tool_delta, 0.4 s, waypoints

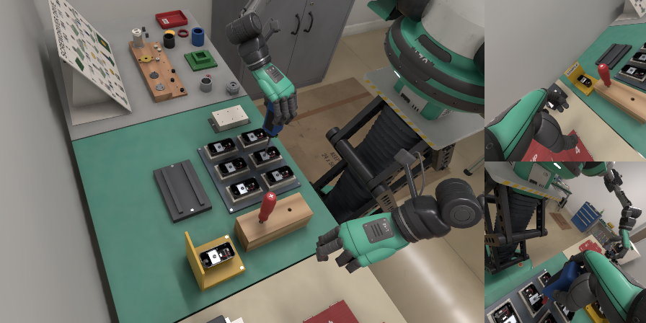R 157 587 595, 8 99 -7, 78 -11 -62, 35, tips 20 21 124, 22 72 125, 4 71 125, -13 66 121, -27 67 109. L 255 578 235, 0 100 3, 98 0 20, 54, tips 15 -12 124, 23 -81 125, 6 -81 126, -10 -40 66, -21 -40 59. Base. Camera 1584, 9 80 59, 99 -11 0

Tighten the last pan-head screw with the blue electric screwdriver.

R500500491500501491485t499541483i499475492m500487496r501496499l500500500 L500501501500500500501t500501500i500500500l500500500 B500500500
